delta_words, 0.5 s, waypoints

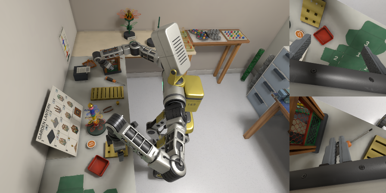R -228 977 1148, 39 83 39, 71 0 -70, 8. L -82 785 358, 0 100 0, 31 0 -95, 110. Base. Camera 1925, 4 76 65, 100 -5 0

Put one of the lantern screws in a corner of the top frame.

R left 31 up 47 away 40 tipaway 17 ccw 27 tipright 10 close 1 L right 0
